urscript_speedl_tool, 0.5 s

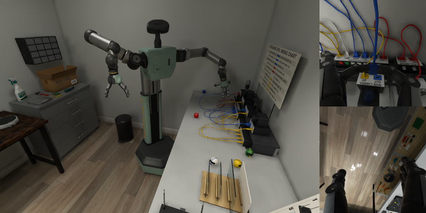R -306 417 986, 0 100 0, 99 0 11, 126, tips 0 -75 145, 23 74 147, 0 74 147, -23 74 147. L 656 616 1405, 28 94 -21, 41 8 91, 15, tips 0 19 128, 23 -95 135, 0 -14 131, -23 -103 128. Base. Camera 764, -1 46 89, 100 2 0

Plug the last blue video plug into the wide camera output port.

speedl(in_tool([0.000, 0.001, 0.000, 0.00, 0.00, 0.00]), a=5) # right
rq_move(0) # right
set_thumb([0.000, 0.000, 0.000]) # right
set_index([0.000, 0.000, 0.000]) # right
set_middle([0.000, 0.000, 0.000]) # right
set_ring([0.000, 0.000, 0.000]) # right
speedl(in_tool([-0.125, 0.043, 0.127, -0.09, 0.06, -0.04]), a=5) # left
rq_move(255) # left
set_thumb([0.000, 0.000, 0.000]) # left
set_index([0.000, 0.000, 0.000]) # left
set_middle([0.000, 0.000, 0.000]) # left
set_ring([0.000, 0.000, 0.000]) # left
set_base([0.000, 0.000, 0.000])
